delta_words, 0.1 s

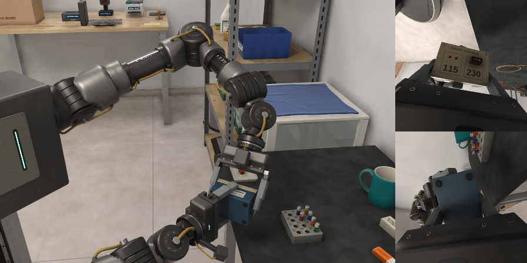R 81 554 700, 70 0 72, 0 100 0, 70. L 86 544 695, -31 74 -59, 88 0 -47, 105. Camera 665, 0 46 89, 100 0 0

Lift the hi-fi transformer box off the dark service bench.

R up 3 tipaway 0 close 10 L left 1 up 1 away 1 tipaway 0 open 5
